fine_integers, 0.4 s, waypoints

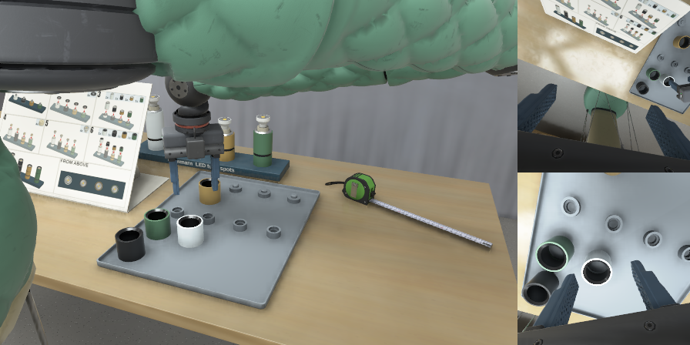R 590 -155 117, 1 0 -100, 41 -91 0, 66. L 618 173 483, 0 0 -100, 0 -100 0, 110. Camera -150 -400 511, 89 14 -43, 16 -99 1
58954,-15497,11703,-30729,-6506,-102,6552,61767,17311,48257,-31405,-17,24,11000

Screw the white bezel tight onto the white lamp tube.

56116,-14804,8442,-30145,-8974,15,6552,61840,17302,48196,-31396,-15,24,11000
